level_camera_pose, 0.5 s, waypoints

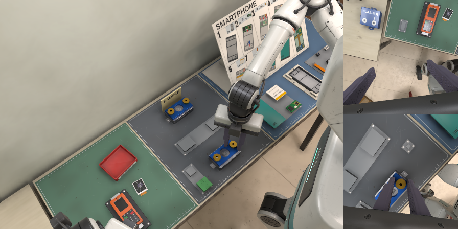R 143 894 483, 0 100 0, 94 0 -35, 32. L -150 708 89, 0 100 0, 48 0 88, 128. Base. Camera 1743, -5 83 56, 100 6 0
R536723371500600500594500465032 L462677272500600500548500588128 B500500500

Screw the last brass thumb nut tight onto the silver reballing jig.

R536723371500600500575500566032
